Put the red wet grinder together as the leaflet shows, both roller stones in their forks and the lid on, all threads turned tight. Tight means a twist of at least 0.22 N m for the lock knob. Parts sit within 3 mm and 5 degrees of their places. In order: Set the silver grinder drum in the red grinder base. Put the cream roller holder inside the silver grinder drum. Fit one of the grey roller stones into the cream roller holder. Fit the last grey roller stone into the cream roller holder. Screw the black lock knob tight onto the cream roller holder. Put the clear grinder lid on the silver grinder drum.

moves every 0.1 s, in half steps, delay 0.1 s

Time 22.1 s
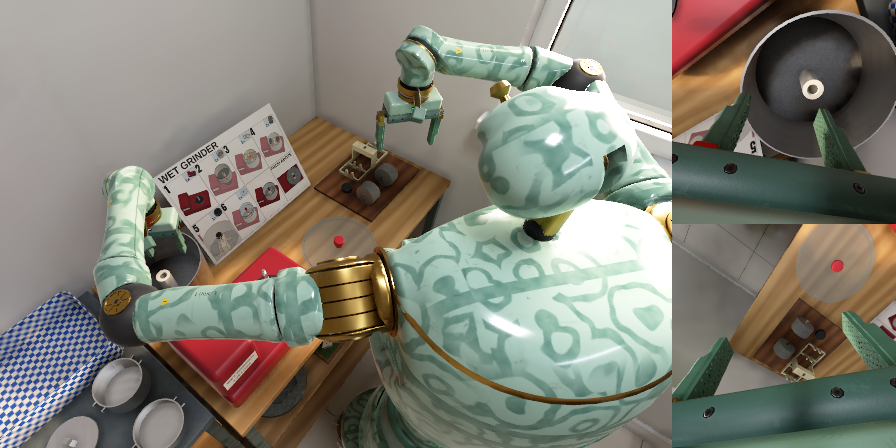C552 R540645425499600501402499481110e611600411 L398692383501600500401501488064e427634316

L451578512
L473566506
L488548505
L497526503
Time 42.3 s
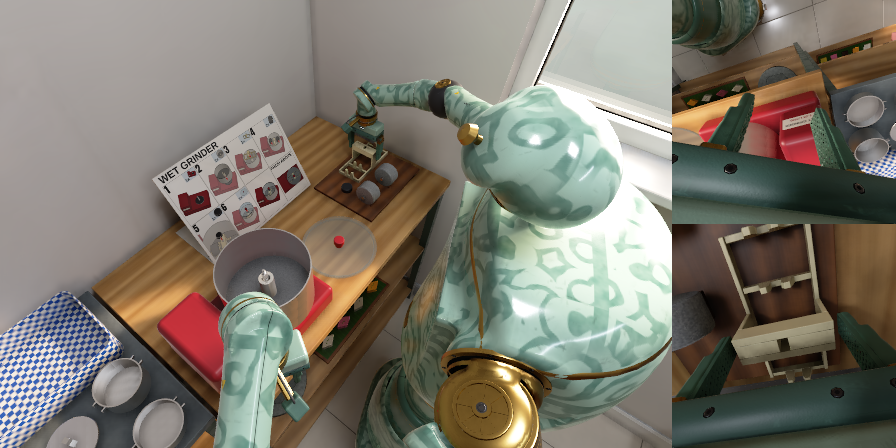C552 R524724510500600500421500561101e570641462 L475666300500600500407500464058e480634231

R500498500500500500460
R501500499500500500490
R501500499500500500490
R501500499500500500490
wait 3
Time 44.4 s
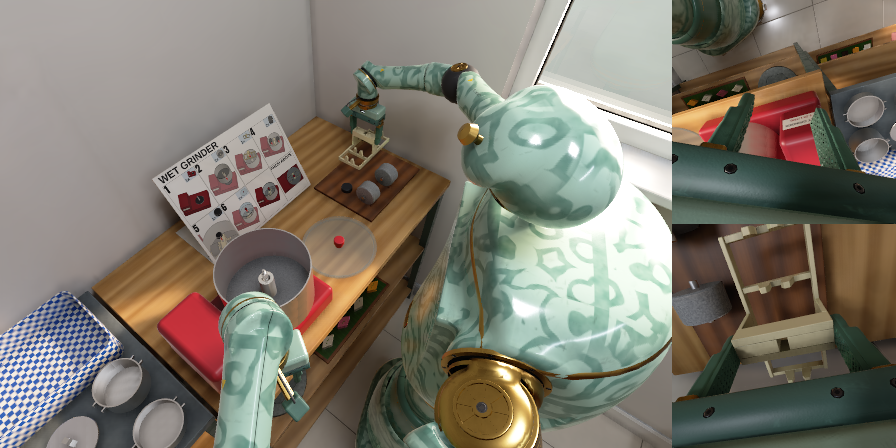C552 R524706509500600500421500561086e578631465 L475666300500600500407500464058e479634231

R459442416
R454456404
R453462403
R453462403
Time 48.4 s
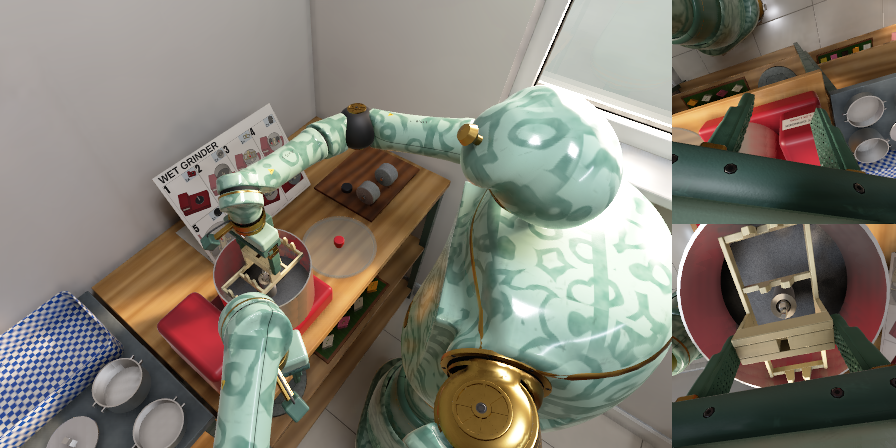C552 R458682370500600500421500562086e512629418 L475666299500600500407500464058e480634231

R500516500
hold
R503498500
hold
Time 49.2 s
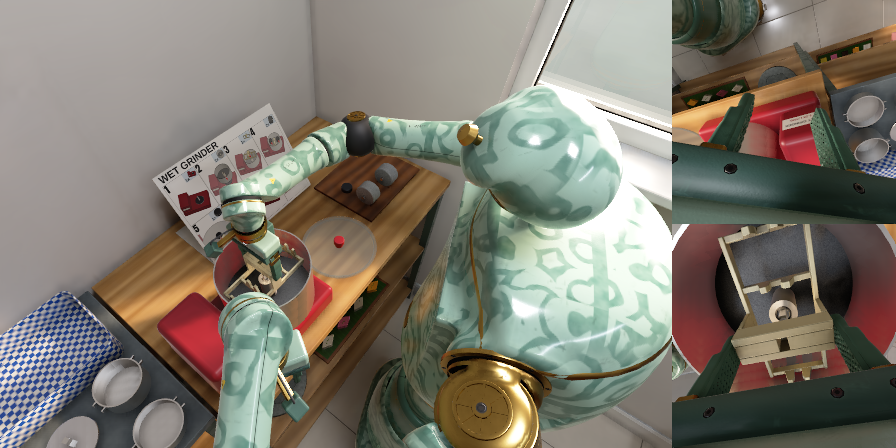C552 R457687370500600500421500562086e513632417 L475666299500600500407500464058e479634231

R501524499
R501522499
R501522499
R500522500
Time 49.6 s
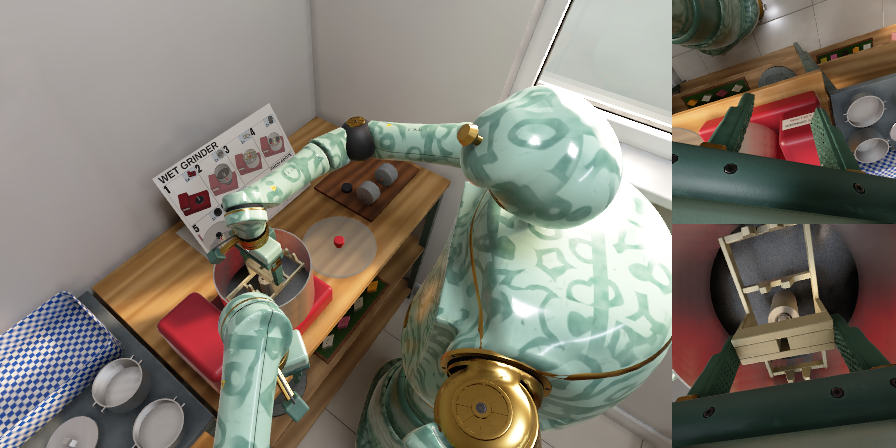C552 R458693370500600500421500561086e513635417 L475666299500600500407500464058e479634231

R501522501
R501522499
R501520499
R501510499
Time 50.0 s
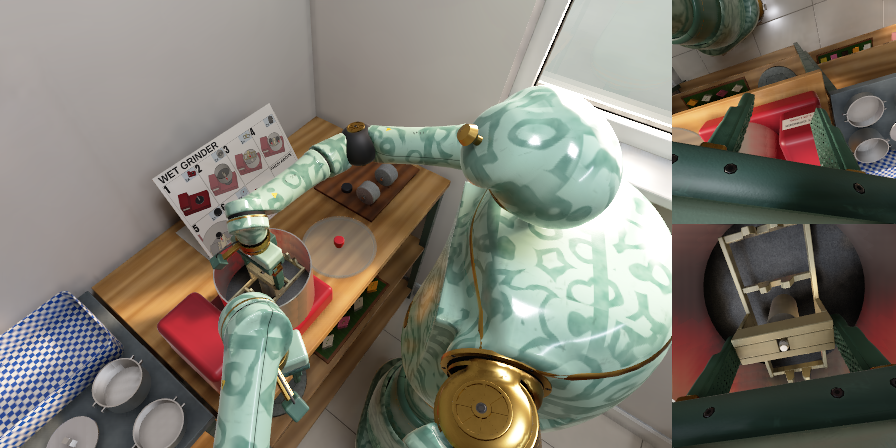C552 R457698370500600500421500561086e513638416 L475666299500600500407500464058e479634231

hold
hold
R501502499500500500512
hold
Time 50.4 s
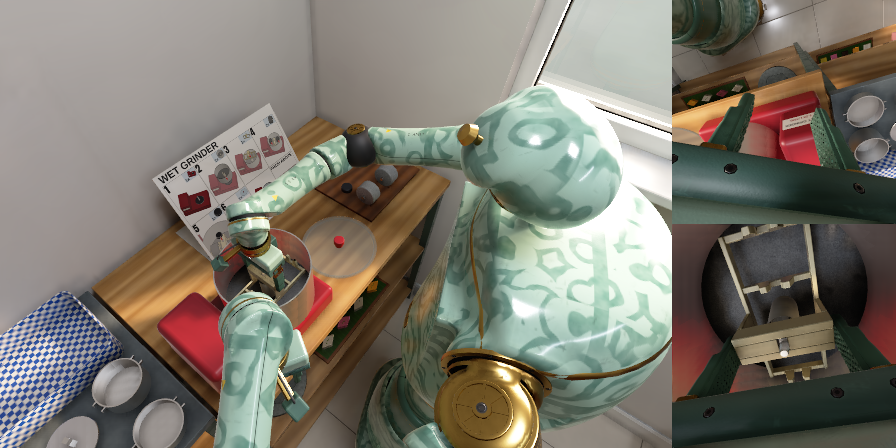C552 R458699370500600500421500561086e513639416 L475666300500600500407500464058e479634231

hold
hold
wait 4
R501498501
hold
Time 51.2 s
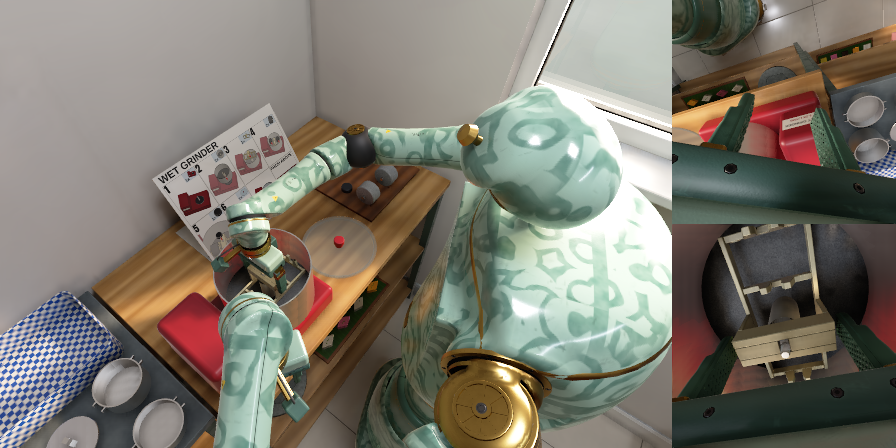C552 R458699370500600500421500561098e513639416 L475666299500600500407500464058e479634231

hold
hold
R501478499
R503454500
R504426504500502500500
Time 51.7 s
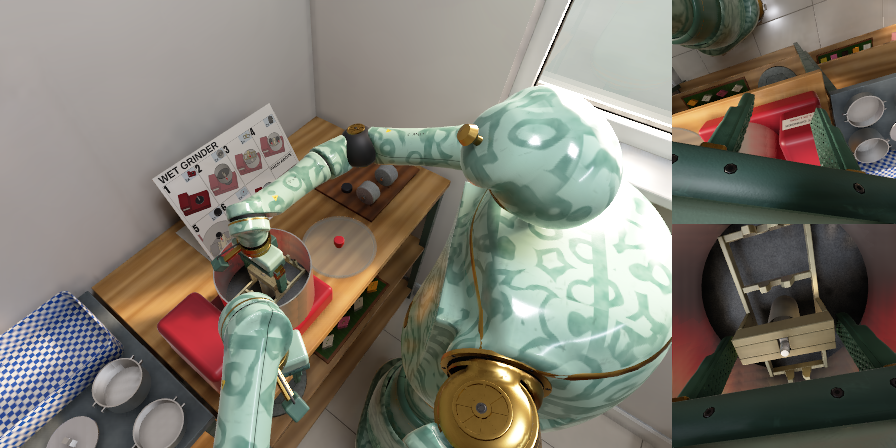C552 R458698370500600500421500561098e513638416 L475666299500600500407500464058e479634231

R511412515500508500497e502458523
R529424541500520500500e519466551
R549450569500532500496e537480577
R563476588500540497500e554496589
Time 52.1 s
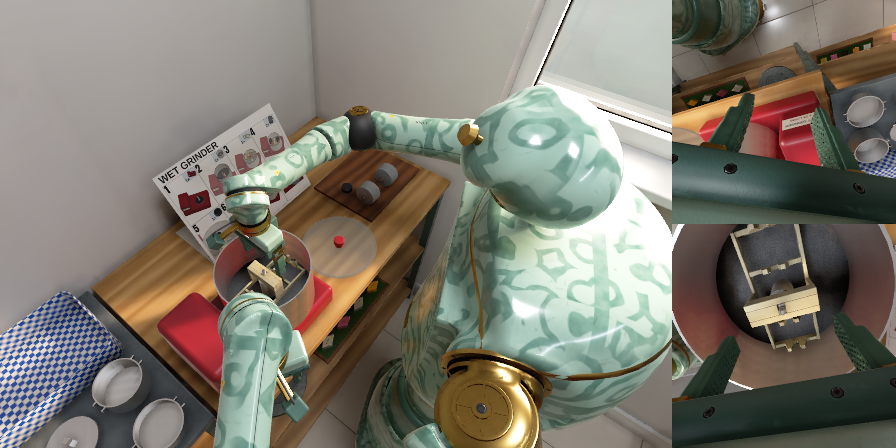C552 R460682373499600500425500566095e515630422 L475666299500600500407500464058e480634230

R569492594500542497497e566512588
R569500594500544497500e572512583
R570502593501546499496e578510578
R570504593501546499500
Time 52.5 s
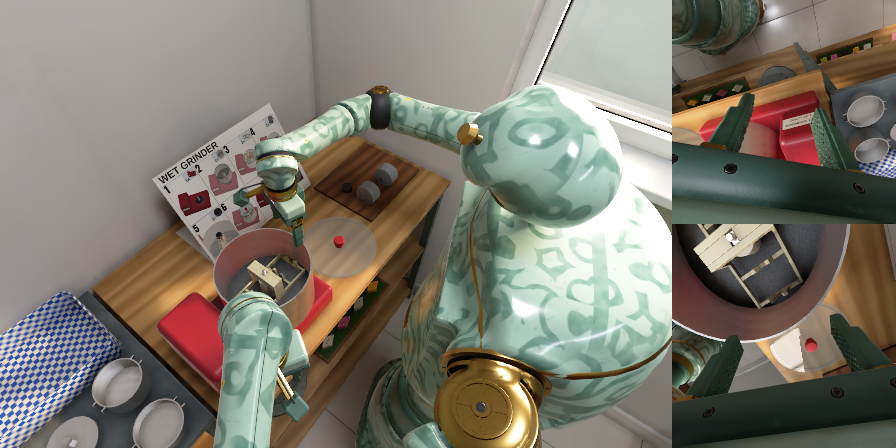C552 R473679392499600499447500585088e527631441 L475666300500600500407500464058e480634230

R569504594500544497497
R569514594500544497500
R569522591500544497497
R566534588501542499500
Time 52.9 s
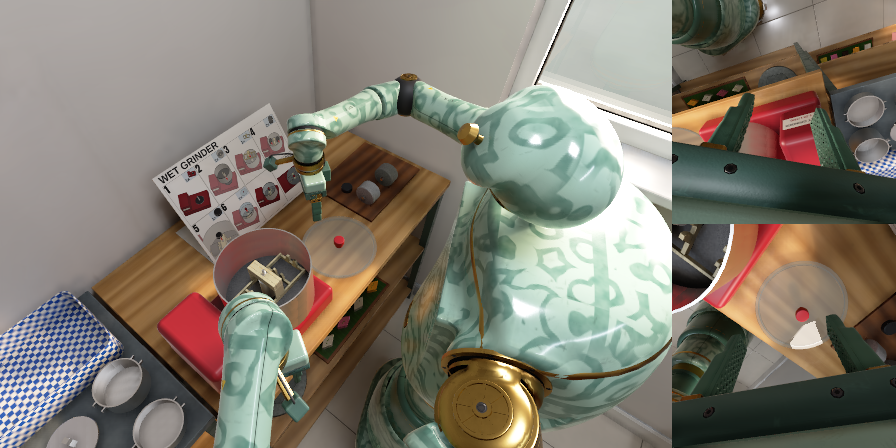C552 R487680412499600500477500597081e545632455 L475666300500600500407500464058e480634230

R565540587501540499497
R564544585501540499500
R564544585500540500496
R564544585500540500500
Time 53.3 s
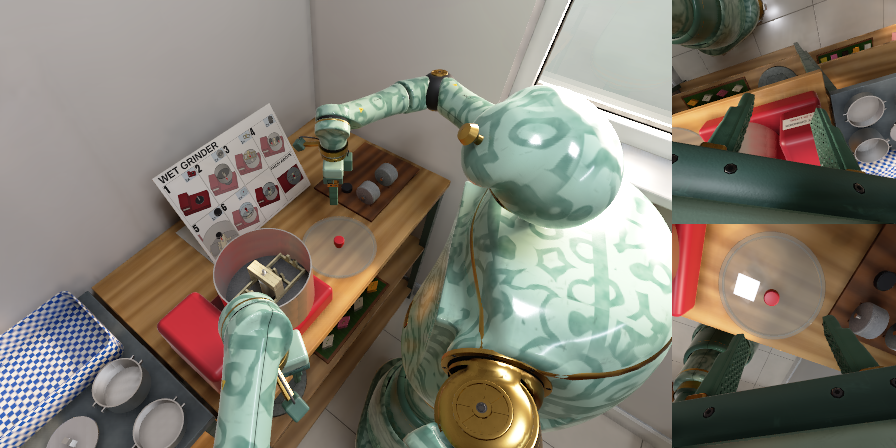C552 R500688430500600500507500600075e565635462 L475666300500600500407500464058e480634230

R564544585501540499497
R562544584501540499500
R562544584500540500497
R561542582500540500500
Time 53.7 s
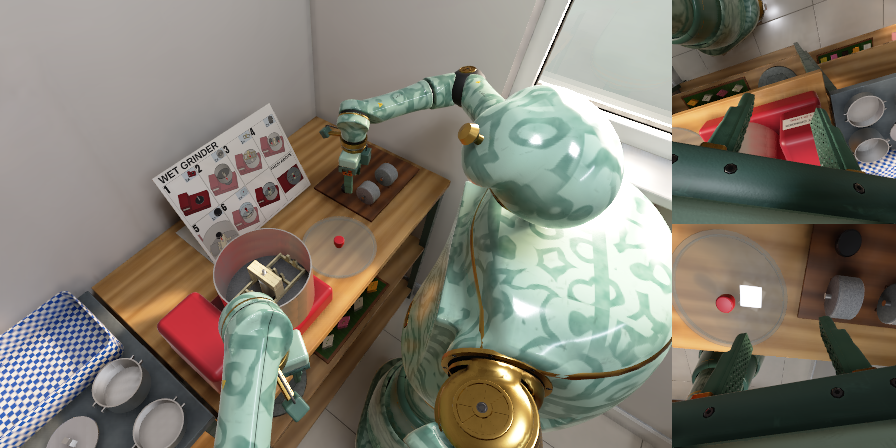C552 R513697448500600500535500594068e583634465 L475666300500600500407500464058e480634230

R557540575501536499500
R545530559501528499500
R531520540500520500500
R514510522
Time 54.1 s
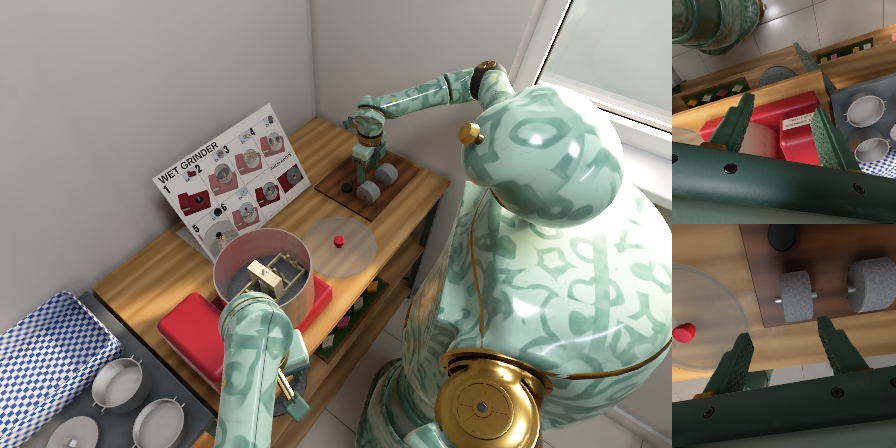C552 R524706464500600500557500582065e593631465 L475666300500600500407500464058e480634230

hold
hold
hold
hold
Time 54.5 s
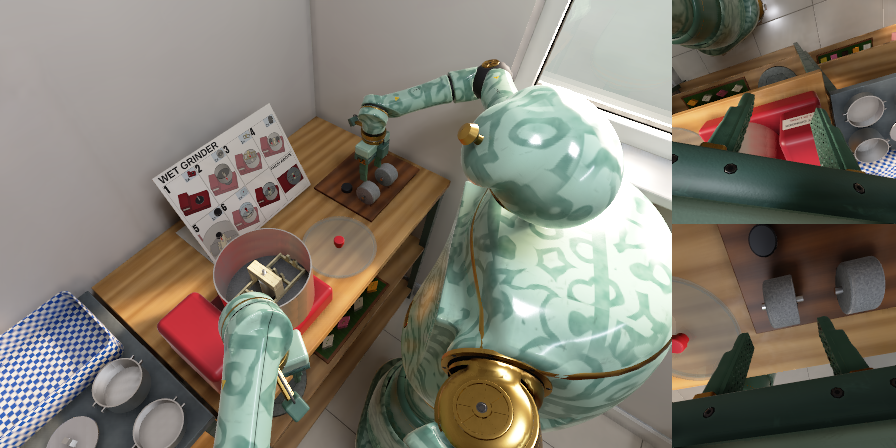C552 R526707466500600499561500579065e595630465 L475666300500600500407500464058e480634230

hold
R500500497
hold
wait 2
R500514500503502503500
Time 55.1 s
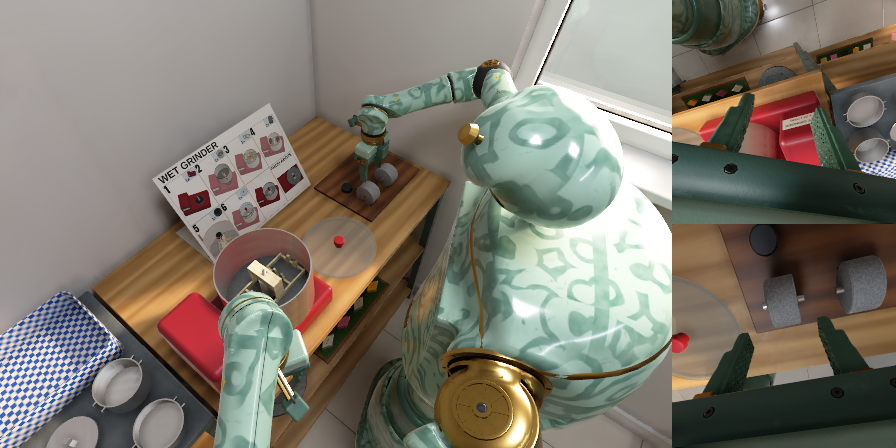C552 R526707466500600499561500579065e595630465 L475666300500600500407500464058e480634231

R500530500504502504500
R500548500505502506500
R499558501507502507500
R500556500
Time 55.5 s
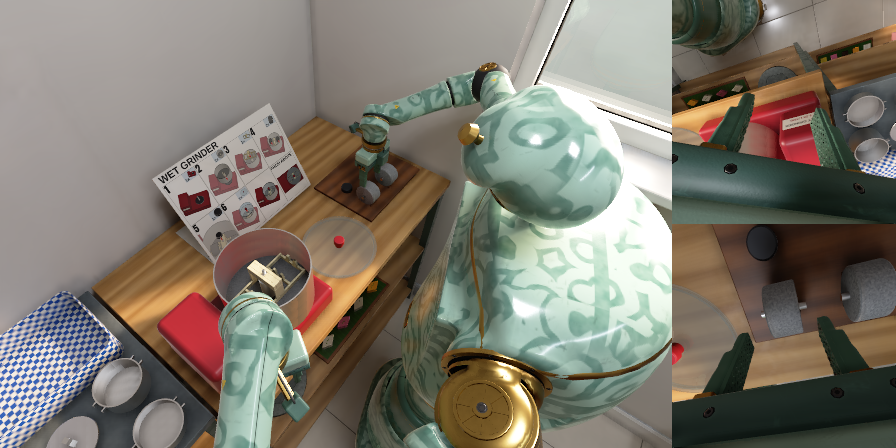C552 R526713466498600502562500579065e595632464 L475666300500600500407500464058e480634231

R500548500
R501536499
R501528499
R501516499
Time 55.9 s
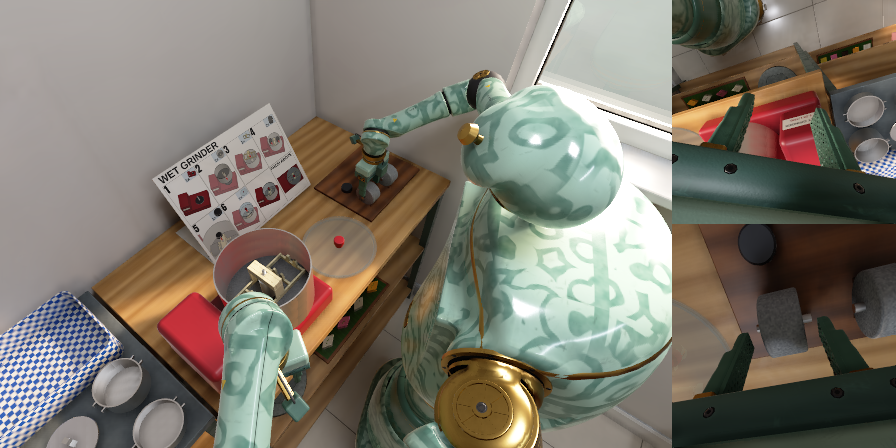C552 R525724466496600504562500578065e593636464 L475666300500600500407500464058e480634231

hold
hold
R500498500500500500460
R500498500500500500460
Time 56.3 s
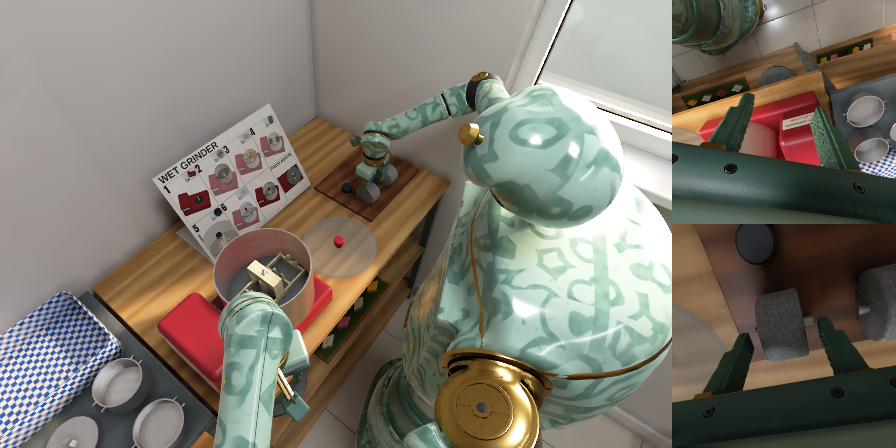C552 R526725466495600504562500578064e592637464 L475666300500600500407500464058e480634231

R500498500500500500460
R500498500500500500490
R500498500500500500490
R500498500500500500490
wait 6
R499498501
hold
hold
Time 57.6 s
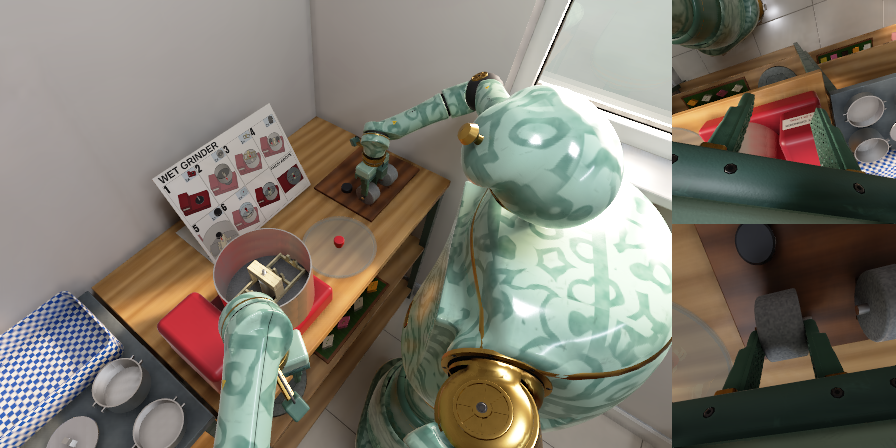C552 R526725466496600503562500578040e592637464 L475666300500600500407500464058e480634231

R499478501
R499454501
R495426494
R490406482
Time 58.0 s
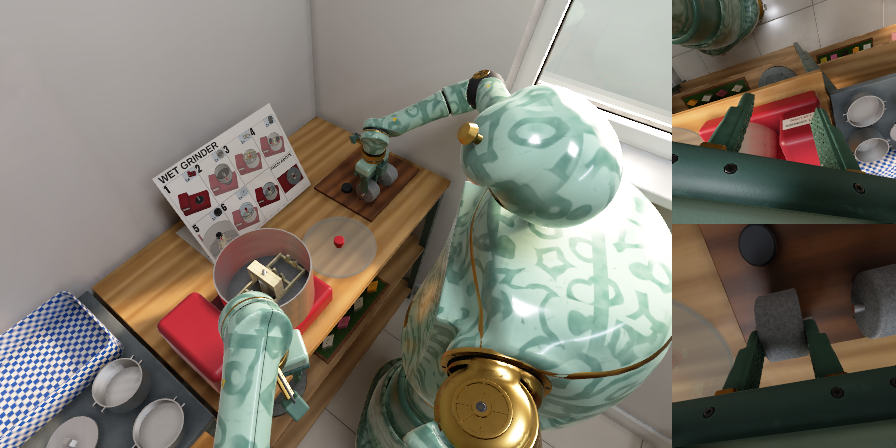C552 R525721467496600504562500578040e593635464 L475666300500600500407500464058e480634231

R475404463
R459416443
R447430429
R442436423499500499500
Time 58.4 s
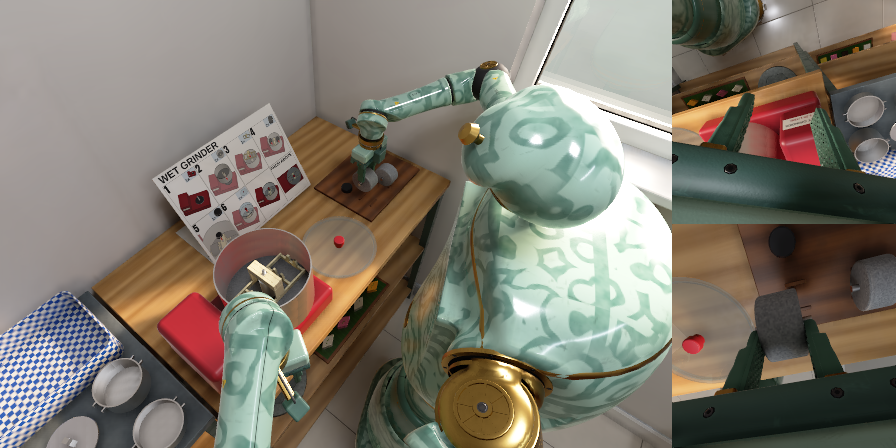C552 R521703460496600504562500578040e593631465 L475666300500600500407500464058e480634231

R442440421
R442440418
R443440419
R442440421
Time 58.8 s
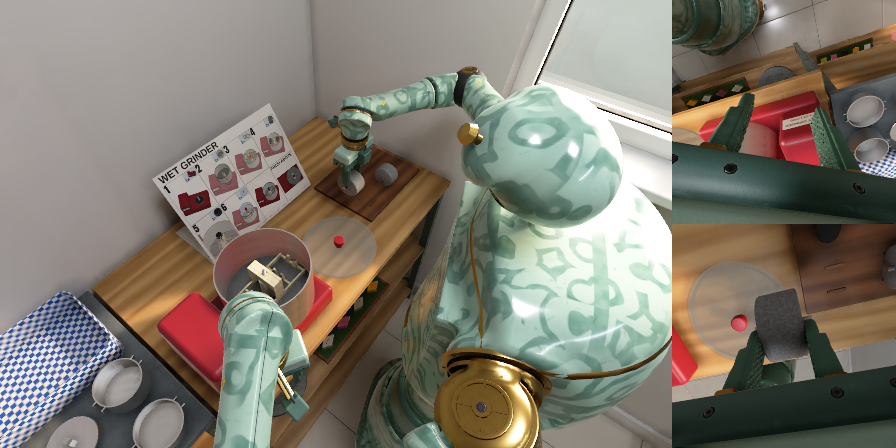C552 R509691444497600503562500578040e580635464 L475666300500600500407500464058e480634231

R442440421499498499500
R442440421
R443440422
R445442421
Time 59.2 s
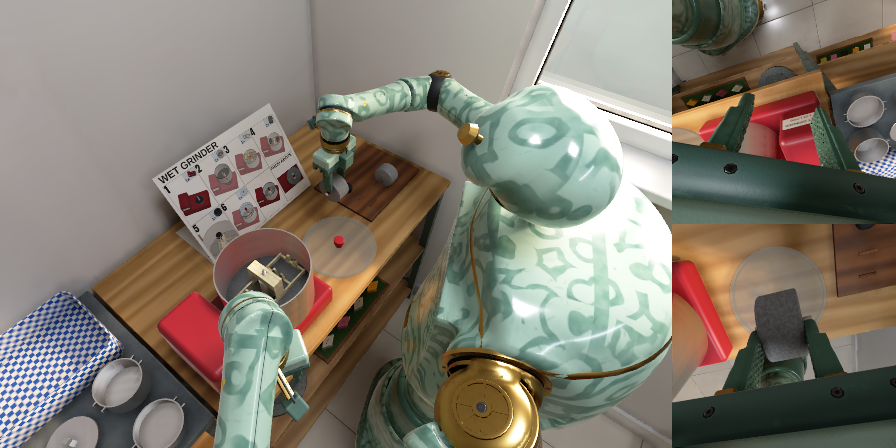C552 R497679427498600503562499579040e561635461 L475666300500600500407500464058e480634231

R442446418497500500500
R441452416e412470456
R438466413e412468447
R437480412e415478439
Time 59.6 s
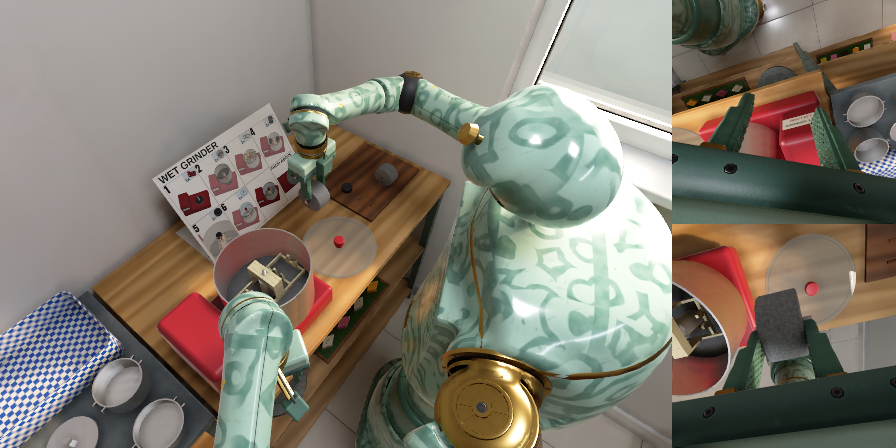C552 R485668410498600501562500579040e542630453 L475666300500600500407500464058e480634231

R435492410500500500500
R434496409
R435498407
R435496407499500501500e438480416
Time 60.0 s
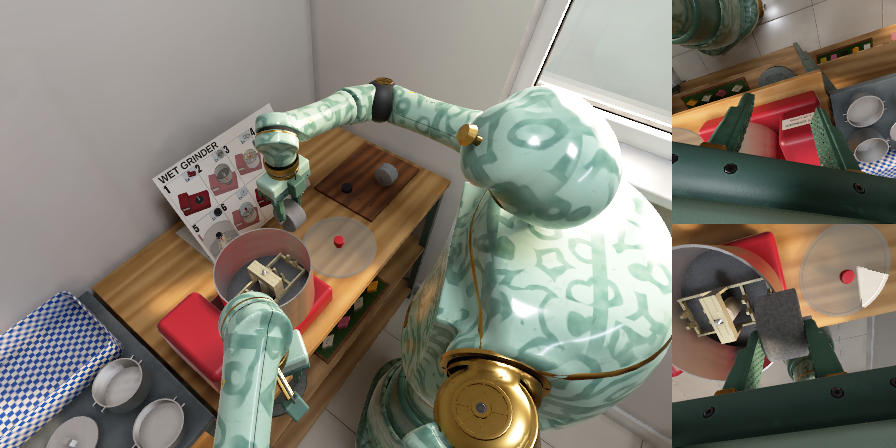C552 R472666391499600502562499579040e524626438 L475666300500600500407500464058e479634231

R435496410497500500500
R435498410
R435504410
R436514415
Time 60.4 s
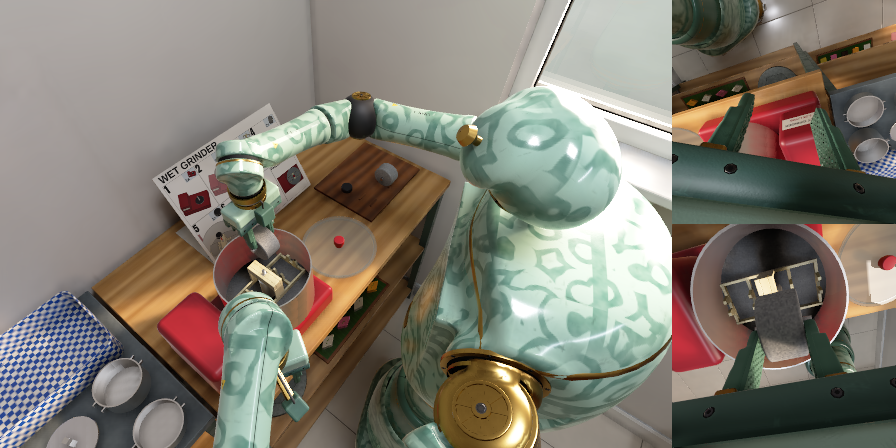C552 R458666372501600500562499579040e512623419 L475666300500600500407500464058e479634231

R454536437
R472560460499498501500
R488568484
R497564497
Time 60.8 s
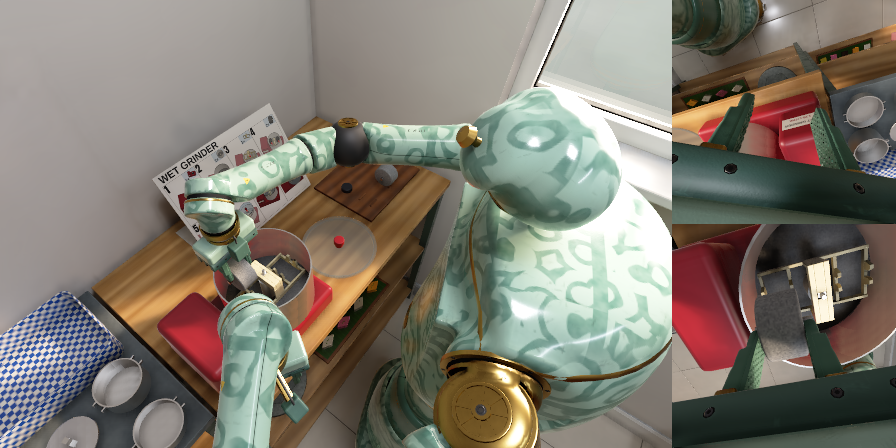C552 R448673358500600500562500579040e507625400 L475666299500600500407500464058e479634231

R500554503
R501544501
R503524500
hold
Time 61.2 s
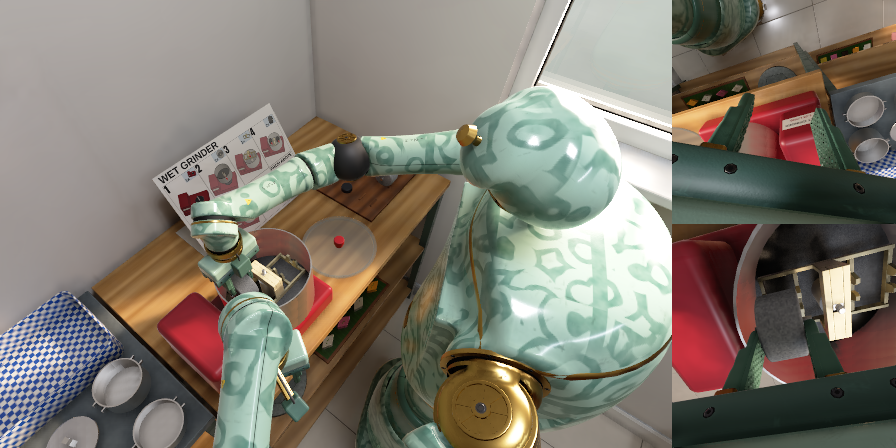C552 R448685357500600500561500579040e507632398 L475666300500600500407500464058e479634231

hold
hold
R500496500
R500506500
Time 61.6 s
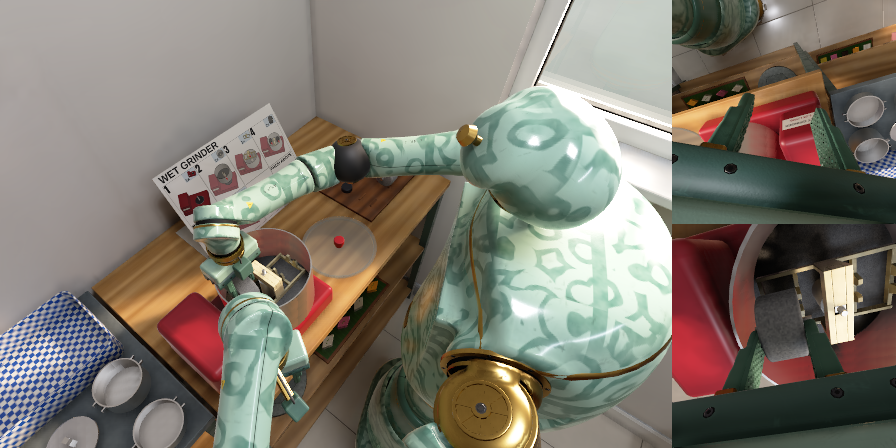C552 R448687357500600500561500579040e508633399 L475666299500600500407500464058e479634231

R501522499
R503536497
R504544496
R503542497
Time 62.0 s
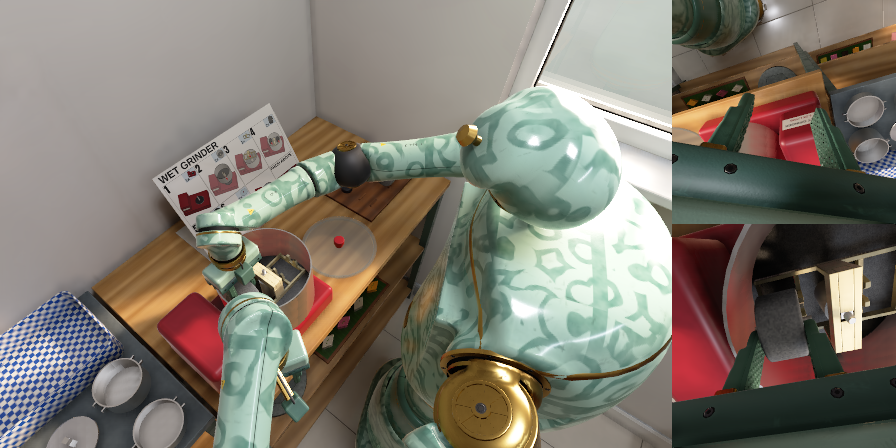C552 R448693357500600500561500579040e508635398 L475666299500600500407500464058e479634231

R501532499
R501524499
R503522500
R503520500
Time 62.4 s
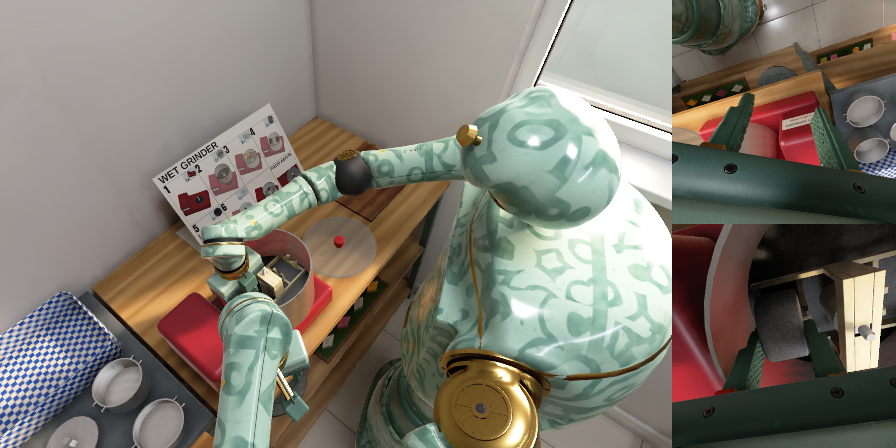C552 R448700357500600500561500579040e509640396 L475666299500600500407500464058e479634231

R500518500
R500514500
hold
hold
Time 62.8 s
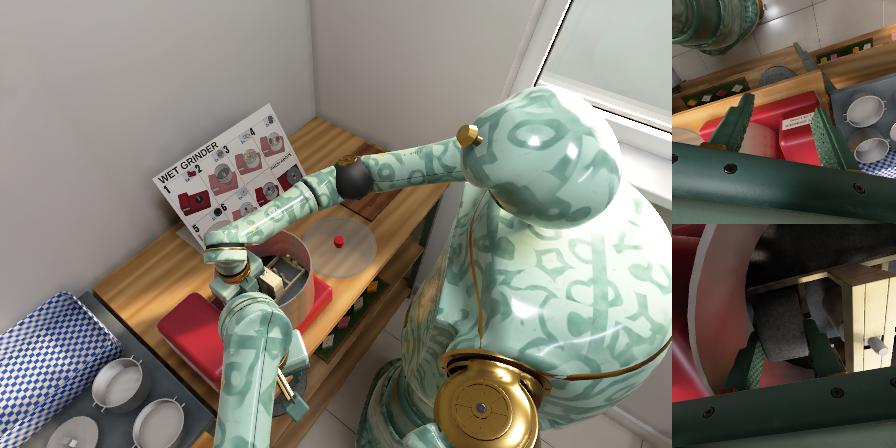C552 R448704357500600500561500579040e509642395 L475666299500600500407500464058e479634231

L500500500
hold
R503504500500500500510
R503504500500500500507
hold
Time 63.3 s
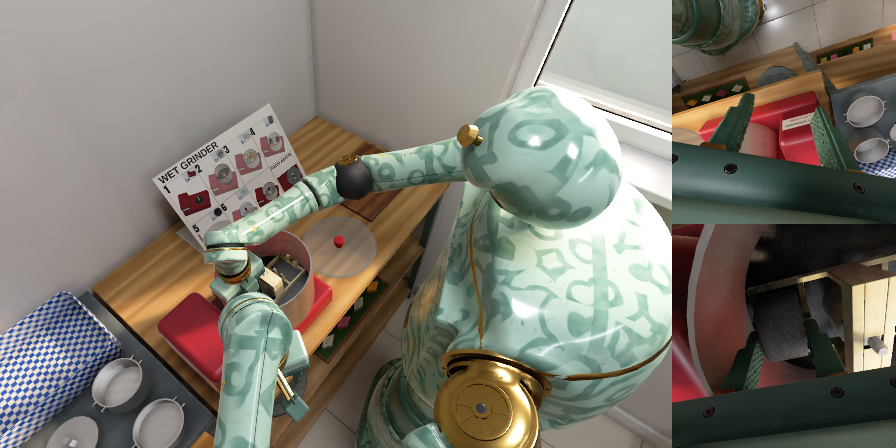C552 R448704357500600500561500579050e509642395 L475666299500600500407500464058e479634231

R500498500
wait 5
R501500499
hold
hold
hold
R501478501
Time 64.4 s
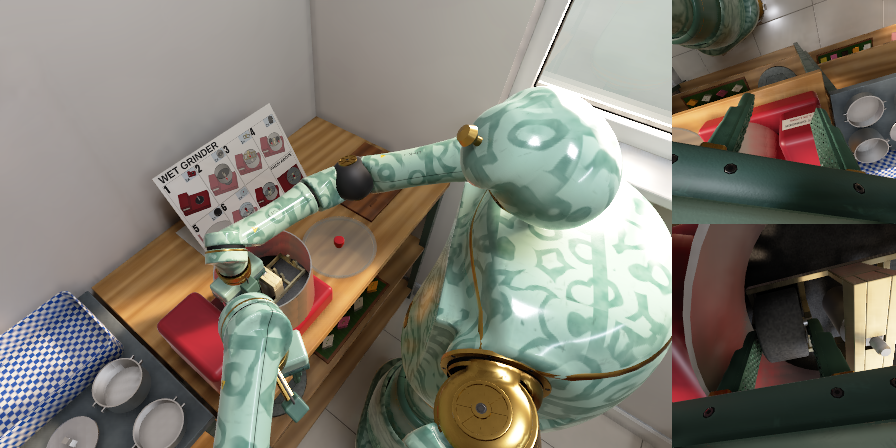C552 R448704357500600500561500579047e509642395 L475666299500600500407500464058e479634231

R501454501
R501426501
R504410504
R516406521
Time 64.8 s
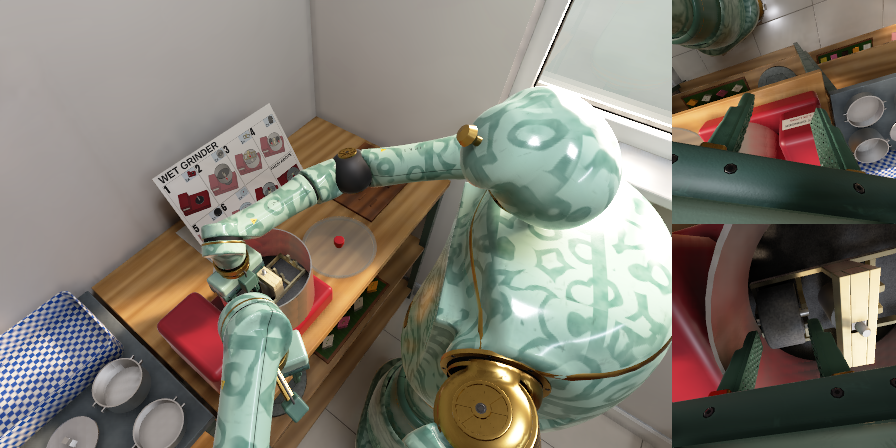C552 R448696357500600500561500579047e508638397 L475666299500600500407500464058e479634231

R532416541501500499503
R550446568
R562476584
R569496594
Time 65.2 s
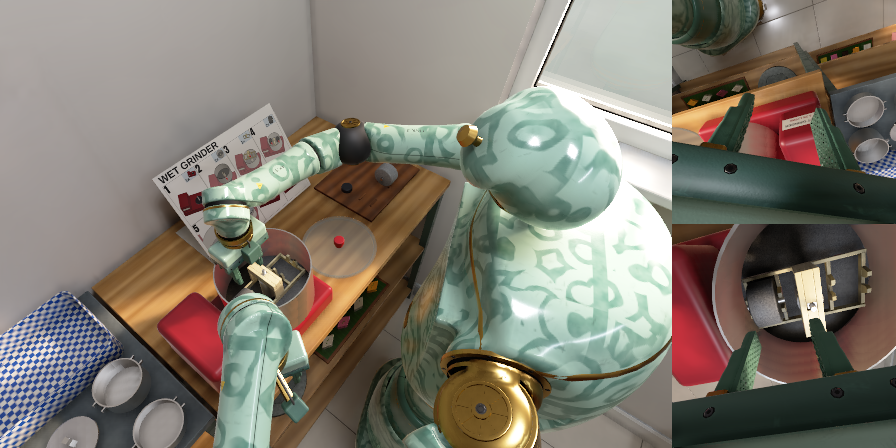C552 R454679364499600501561500579050e510629411 L475666299500600500407500464058e479634230

R569500594
R570502593
R570502593499500499503
R570500593
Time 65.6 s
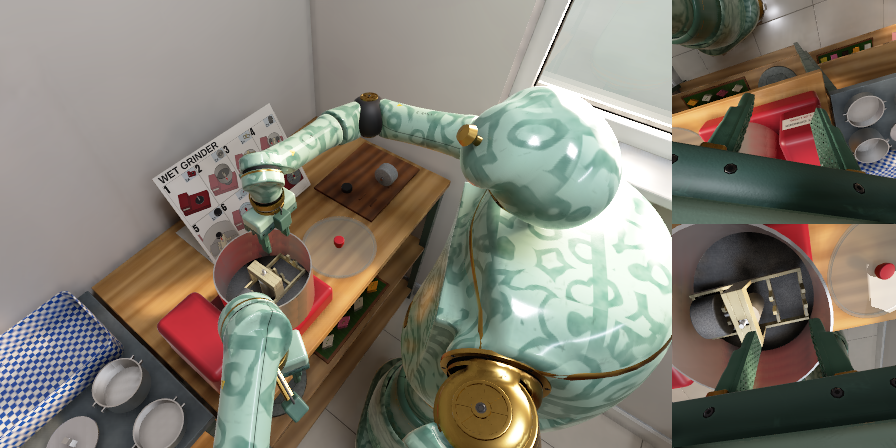C552 R467679384499600500561500579050e521630433 L475666299500600500407500464058e479634230

R570500593
R570502593500500497500
R570506593500500497503e588504561
R569514591
